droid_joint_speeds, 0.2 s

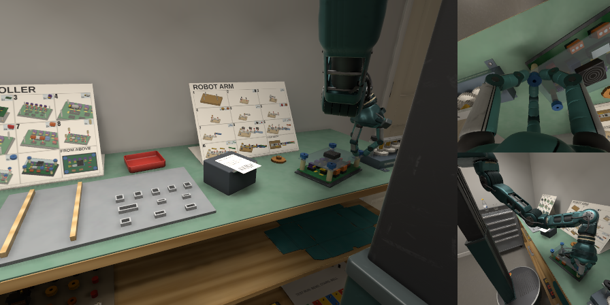R joints 54 45 57 -40 -98 -99, 337 -473 74, 1 0 -100, 79 62 0, 20, tips 0 -17 152, 17 10 151, -15 9 152. Torso joints 715. Base. Camera -170 290 365, 83 -43 -36, -45 -89 3

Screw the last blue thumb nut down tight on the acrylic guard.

[0.03, 0.59, -1.21, 0.14, -0.57, 1.73, 0.96, 0.000, 0.000, 0.000, 0.000, 0.000, 0.000, 0.000, 0.000, 0.000, 0.000, 0.000, 0.000, 0.00]
